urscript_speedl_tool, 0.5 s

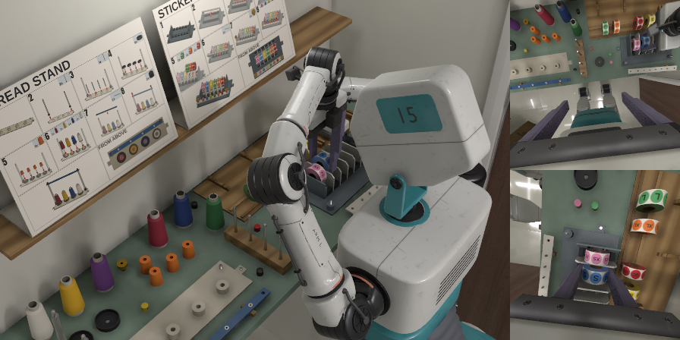R 163 1306 1520, 1 100 1, -77 0 64, 57. L 119 1036 1207, 0 100 0, 64 0 77, 128. Base. Camera 1382, -1 66 75, 100 2 0

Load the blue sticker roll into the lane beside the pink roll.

speedl(in_tool([0.000, 0.000, 0.040, 0.00, 0.01, 0.01]), a=5) # right
rq_move(148) # right
speedl(in_tool([0.000, 0.000, 0.000, 0.00, 0.00, 0.00]), a=5) # left
rq_move(0) # left
set_base([0.000, 0.000, 0.000])
